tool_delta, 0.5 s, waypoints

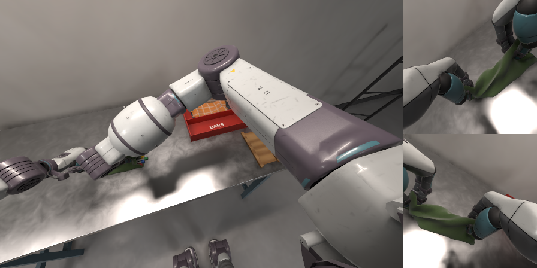R -340 613 295, -1 100 1, -12 -2 99, 0, tips 21 52 151, 29 71 154, 6 68 152. L -507 630 261, 4 100 0, 6 -1 -100, 0, tips 14 -52 152, 31 -63 154, 6 -71 156. Base. Head -14 54. Camera 673, 0 81 58, 100 0 0

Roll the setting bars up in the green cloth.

R500501490500500500500t504524489i500481492m500494497 L500500500t510472488i498516493m501513494 B500500500 E501500
